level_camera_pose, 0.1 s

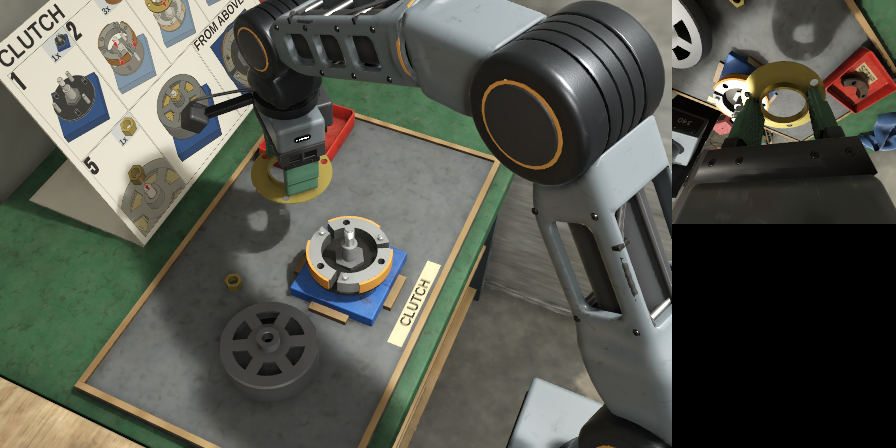R -65 673 634, -1 100 2, -37 -2 93, 56. Base. Camera 822, -1 78 63, 100 2 0
R484668408499600502463498593056 B500500500

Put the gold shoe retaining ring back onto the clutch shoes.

R493668399500600501463499593046
